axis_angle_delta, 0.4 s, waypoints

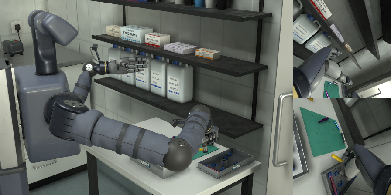R 611 -104 853, 17 -8 -98, 56 83 3, 1, tips 18 34 106, 19 56 108, 7 45 63, -10 42 56, -22 42 51. L 500 349 1108, 49 -87 9, -87 -50 0, 96, tips 15 12 123, 21 -106 124, 4 -106 125, -13 -107 122, -28 -104 102. Camera -145 -1388 1589, 35 88 -33, 93 -37 -2

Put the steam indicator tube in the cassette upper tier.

right position: 1.6 -6.0 -0.5; rotation: -0.03 -0.08 -1.00 26.6; gripper: 0.0; thumb: 0.0 0.5 -0.2; index: 0.1 -0.5 -0.3; middle: 0.0 0.0 0.0; ring: -0.1 0.1 -0.1; little: 0.1 -0.1 0.0
left position: 0.0 0.0 0.0
